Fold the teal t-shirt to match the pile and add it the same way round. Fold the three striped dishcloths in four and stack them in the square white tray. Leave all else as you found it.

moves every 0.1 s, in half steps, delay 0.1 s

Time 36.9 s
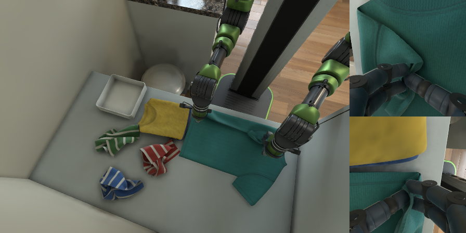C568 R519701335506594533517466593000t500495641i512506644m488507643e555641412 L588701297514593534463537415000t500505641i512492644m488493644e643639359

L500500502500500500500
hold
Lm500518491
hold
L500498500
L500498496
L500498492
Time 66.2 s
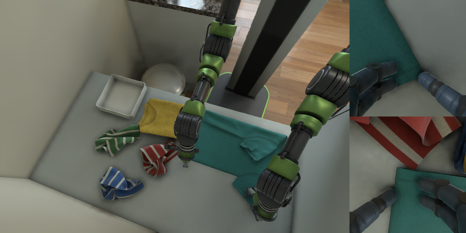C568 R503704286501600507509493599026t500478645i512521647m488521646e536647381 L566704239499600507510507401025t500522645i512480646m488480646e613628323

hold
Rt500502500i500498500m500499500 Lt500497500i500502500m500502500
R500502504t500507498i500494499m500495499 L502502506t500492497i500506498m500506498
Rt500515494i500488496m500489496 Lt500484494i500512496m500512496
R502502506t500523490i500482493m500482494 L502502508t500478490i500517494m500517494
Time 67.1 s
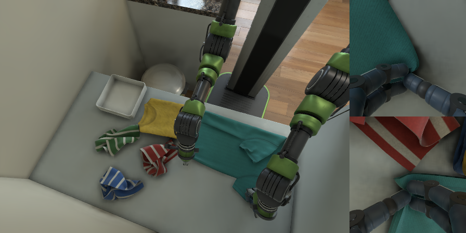C568 R503705287501600507509493599000t500495639i512507643m488508643e536647382 L566705240499600507510507401000t500503639i512492643m488493642e613628323

R500498508t500516492i500485494m500485494 L500498508t500486492i500515493m500514494
R501500510t500518490i500484492m500484492 L501500512t500485492i500516493m500515494
R503500510i500483492m500483492
Rt500518489 L502498508t500484491i500516492m500514493
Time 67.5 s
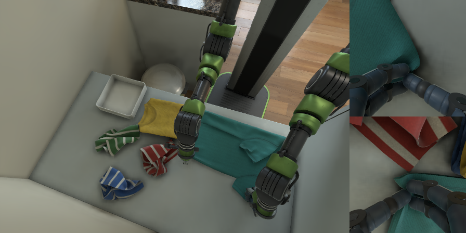C568 R503705288501600507509493599000t500495641i512507644m488508644e536648382 L565705241499600507510507401000t500503639i512493644m488495643e613629324

Li500516492m500514493
Lt500483491i500517492
Rt500519489 Lm500515493
hold
Lt500483490i500518491m500516492
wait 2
R500496502 L502494504
R500492504 L502488506
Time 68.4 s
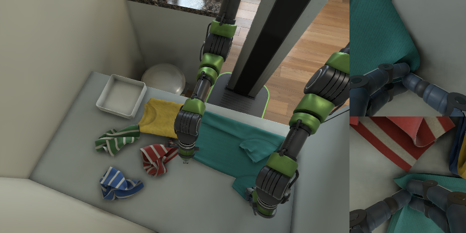C568 R503705288501600507509493599000t500495641i512507644m488507644e536648383 L566705241499600507510507401000t500502640i512493644m488495644e614630325

R502488504 L502482508
R502486506 L502476508
R502484506 L505472510
R502482506 L505470510
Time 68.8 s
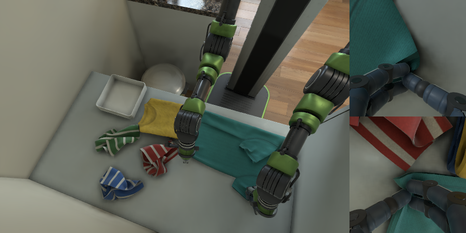C568 R503704289501600507509493599000t500495641i512507644m488507644e536648383 L566703242499600507510507401000t500502640i512493645m488495644e614632326

R502482506 L505470510
R502482504 L505472510
R502484504 L502474508
R502488504 L502478508
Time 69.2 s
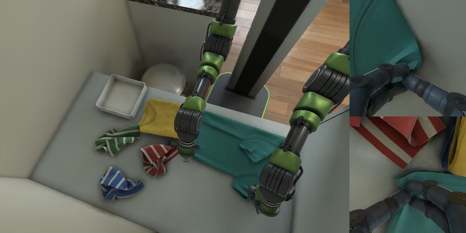C568 R503702289501600507509493599000t500495641i512507644m488507644e536649384 L566699243499600507510507401000t500502640i512493645m488495644e615634328

hold
hold
R500496502 L502496502
hold
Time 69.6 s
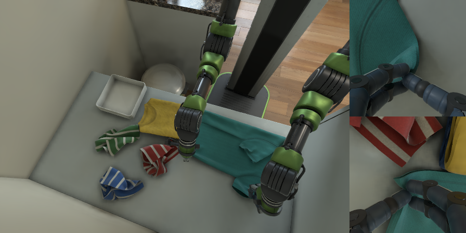C568 R503700290501600507509493599000t500495641i512507644m488507644e537649384 L566696244499600507510507401000t500502640i512493645m488495644e616635328

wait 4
R502498502
hold
hold
hold
L502494504
R502496502498500500500 L502490506498502500500
R502494504496500500500 L502484508496504500500
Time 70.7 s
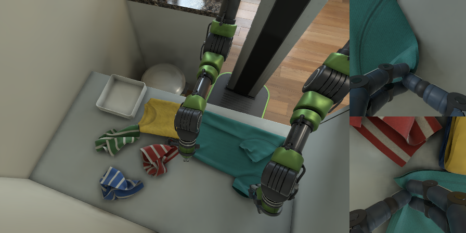C568 R503700290501600507509493599000t500495641i512507644m488507644e537649384 L566696244499600507510507401000t500502640i512493645m488495644e616635328

R502492506494502502500 L505476510494506500500
R502492508490502503500 L507468516492508500500
R503490510488502503500 L509462521488510501500
R505490512486502503500 L512462529488512501500
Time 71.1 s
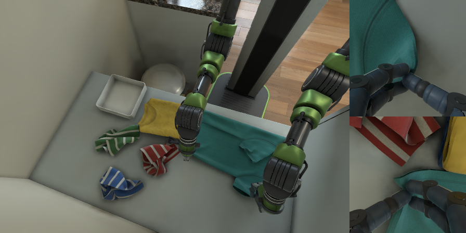C568 R503699290500600503510497599000t500495641i512507644m488507644e537650386 L567693245499600504507504400000t500502640i512493645m488495644e617637331

R505490512486502503500 L512462535486512503500
R507492516486504501500 L514464541486512503500
R505492516486504501500 L517468545486512503500
R507492518486504501500 L519470549486512503500
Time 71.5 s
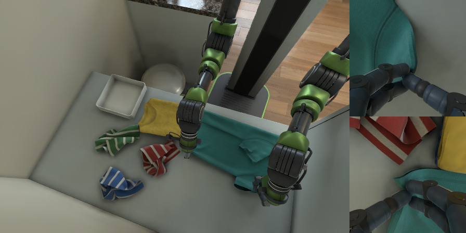C568 R504698292499600496511504599000t500495641i512507644m488507644e539653391 L569687250497600496500496400000t500502640i512493645m488495644e621644338

R507494518486502503500 L519474553486512501500
R507496518486502503500 L519478557486512501500
R507496520486502503500 L522482561486514501500
R507496520486504503500 L522486563486514503500
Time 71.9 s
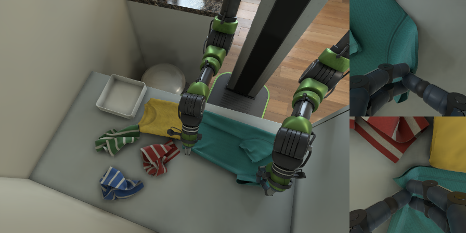C568 R505697294498599489513511599000t500495641i512507644m488507644e541656396 L571683258496599489494488401000t500502640i512493645m488495644e626651346

R507498522486504503500 L524490565486514503500
R509500521486504503500 L524494565486512503500
R509500521486502501500 L524498567486512503500
R509500521484502501500 L524502567486512503500
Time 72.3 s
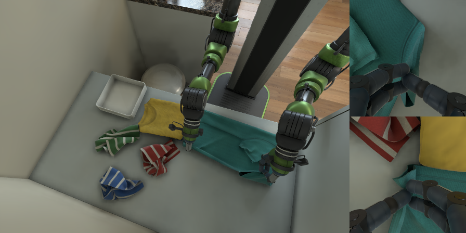C568 R506697297496598481514519597000t500495641i512507644m488507644e543658403 L575682267494598481487481403000t500502640i512493645m488495644e633656357

R507502522484502501500 L524506567486512503500
R507502522486504503500m500483492 L524510565486512501500
R507502522486504503500 L524516565486512501500
R507504522486504503500 L524520561486514501500
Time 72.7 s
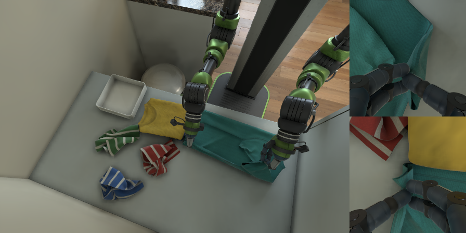C568 R507697300495596474516527595000t500495641i512507644m488507644e546660409 L578683277491596475481473405000t500502640i512493645m488495644e641661368

R507506520486504503500i500483491 L521524559486514503500
R507506518484502503500 L519526555486514503500
R507506518486502503500 L519530551486512503500
R507506516484502503500 L517534547484512503500
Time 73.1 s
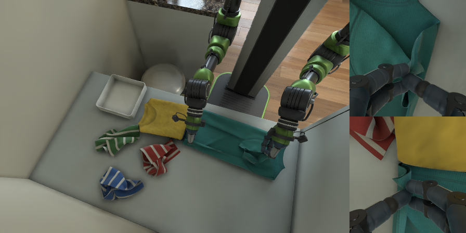C568 R508698302493594467517534593000t500495641i512507644m488507644e548662415 L581687286488594468475466409000t500502640i512493645m488495644e650663378

R505508516486504503500 L515536543484512503500
R505510512486504503500 L514538537486512503500
R505510512486504503500 L512538531486512503500
R504508508488502501500 L509538523488512503500t500483490
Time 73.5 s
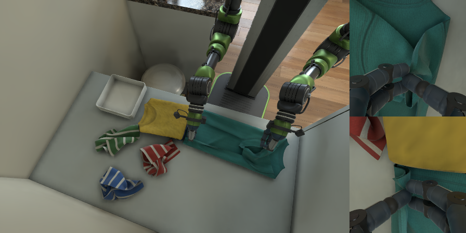C568 R509700304491591460518541589000t500495641i512507644m488507644e551662421 L583692292485591462470459414000t500502640i512493645m488496644e658663387

R504508508490502501500 L507534518490510503500
R502504504492502500500 L505526512492508500500m500516492
R502504504 L502518508
R500502502496500500500 L500510506
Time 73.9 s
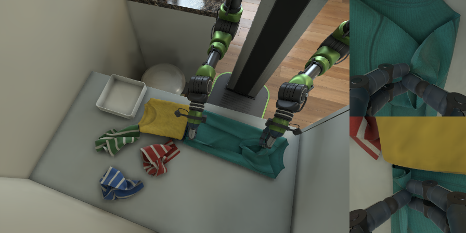C568 R509701305490589455519546587000t500495641i512507644m488507644e552663424 L584697294482589458466454418000t500502640i512493645m488496644e663662391

Li500519490
hold
hold
R502498502 Lt500482489
hold
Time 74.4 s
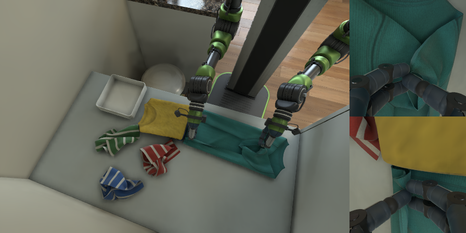C568 R509701305490588454519547586000t500495641i512507644m488507644e552663425 L584698295482588457465453419000t500502640i512493645m488496644e664662392

hold
hold
hold
L500500500
hold
hold
L502498500
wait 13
R502498506 L500500506
R503498510 L503500510
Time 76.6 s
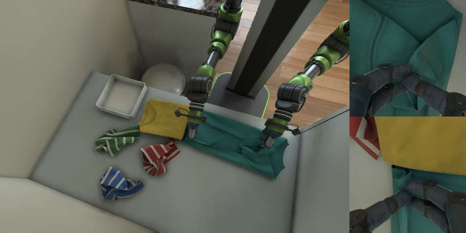C568 R509701305490588454519547586000t500495641i512507644m488507644e552663425 L584698294482589457465453419000t500502640i512493645m488496644e664662392

R505500516 L503500516
R505498518 L505500518
R507498520 L505500520
R507498522 L505500522
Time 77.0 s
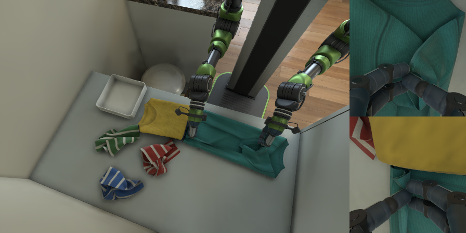C568 R510701307490588454519547586000t500495641i512507644m488507644e553663426 L585699296482588457465453419000t500502640i512493645m488496644e665662392

R507500522 L503500522
R507500522 L503500522
R507498520 L503500520
R507498518 L503500518
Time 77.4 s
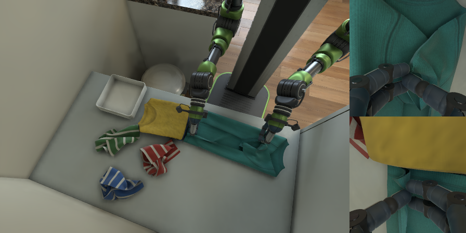C568 R511701310490588454519547586000t500495641i512507644m488507644e554663429 L585699299482588457465453419000t500502640i512493645m488496644e667662394

L503500512
hold
hold
hold
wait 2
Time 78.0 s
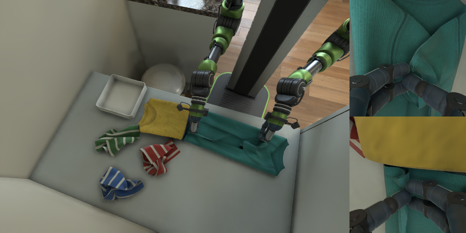C568 R511701312490588454519547586000t500495641i512507644m488507644e555663431 L585699301482589457465453419000t500502640i512493645m488496644e668661395

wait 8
R500498504504500500500t500518490i500484492m500485492 L502498504502500500500t500484490i500517491m500515492
R500498504510500499500t500507496i500494496m500494496 L502498506508500498500t500495497i500507496m500505497
R502498506514500497500t500489503i500509501m500509501 L502498506512500495500t500513503i500491500m500489501
R502498506518500497500t500479504i500518502m500518502 L500496508514500493500t500523505i500482502m500480503
R502498508518500497500t500477505i500519503m500519503 L500496508516500493500t500525505i500481502m500479502
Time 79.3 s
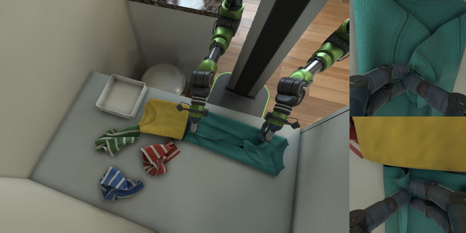C568 R511701312491590458519543588001t500491642i512510644m488510644e555663430 L586699302483590461465457417000t500507641i512491644m488491644e668661394

R502498508520500497500t500486503i500512502m500512502 L500496508516500493500t500515503i500488502m500487502
R502498508520500495500t500495501 L502496508516500493500t500505501
R502498508520500495500i500501500m500501500 L502496508516500493500m500499500
R502498508520500495500 L502498508518500493500
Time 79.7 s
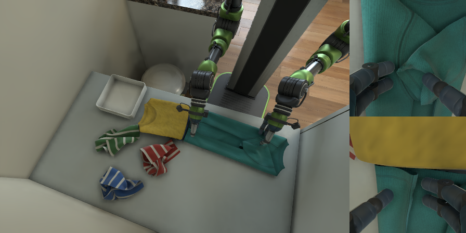C568 R512701313493594468520533592034t500473646i512525647m488525647e553663427 L586699303486594468463465414035t500527646i512475647m488475647e665662392

R500498508520500497500 L502498508518500493500
R502498508520500497500 L500496508518500493500
R501498510520500497500 L501496510516502493500
R502496508518500495500 L500496508516500493500
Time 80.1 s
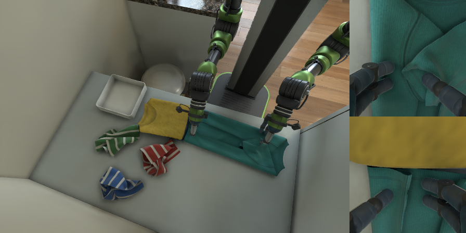C568 R512701314495597478520523595034t500474646i512525647m488525647e552663423 L586698304490597477462475411034t500526646i512475647m488475646e662662390

R502496508516500495500 L502496508514500495500
L502498506510500495500
R500498504506500500500 L502498504
hold
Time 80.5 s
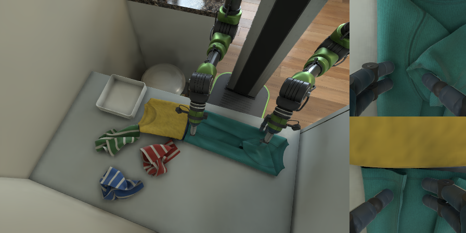C568 R512701316497599486521515597034t500474646i512525647m488525647e550662420 L586698305493598484461482410034t500526646i512475647m488475646e660663388

hold
hold
R504486504 L500488502
R506472508t500501500 L498474504t500499500i500501500
R509456518t500505498i500496499m500496499 L494460508t500495499i500504499m500503500
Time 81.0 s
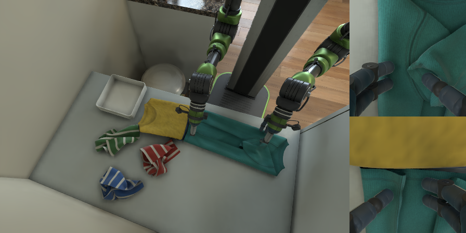C568 R512701316497599486521514597034t500474646i512525647m488525647e550662419 L586698305493599484461483410034t500526646i512475647m488475646e659663388

R514450527t500502500i500498500m500498500 L489452513t500498500i500502500m500502500
R516456535502496500500t500506499i500496499m500496499 L479454517506506498500t500495499i500505499m500504500
R519468543502492500500t500499500i500501500m500501500 L471458520510510495500t500501500i500499500m500501500
R523478551504488500500t500499500i500500501m500500501 L459464522514516493500i500499500
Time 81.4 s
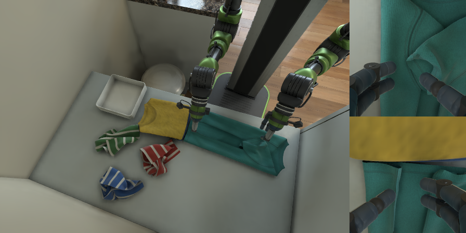C568 R514694319497599486520514597028t500477645i512523646m488523646e551662421 L585692306493599484461483410028t500523645i512478646m488477646e658663386

R526486561504486498500i500501501m500501501 L447468523516518491500m500499500
R528488568504486500500 L436472528516518491500
R530492574504486498500 L428478530516518491500
R528494572504488500500 L430484528514516493500
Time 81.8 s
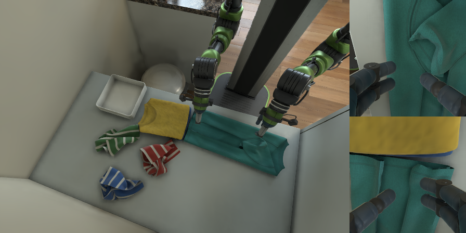C568 R517691327498599488514512598030t500476645i512523647m488523647e553663427 L577687310496600492452491412030t500524645i512477646m488477646e651663380

R526496563504490500500 L437488526512514495500
R517498543502492500500 L457494519
L477496509506504498500
hold
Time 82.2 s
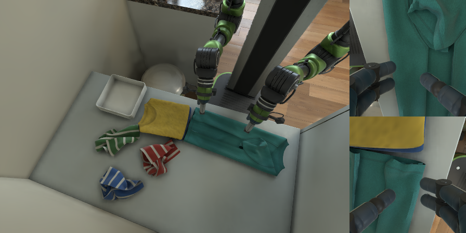C568 R521691337499599489508511599030t500476645i512523647m488523647e557663436 L567685314500600499446499416030t500524645i512477646m488477646e643662375

L498498502
hold
hold
R502498502
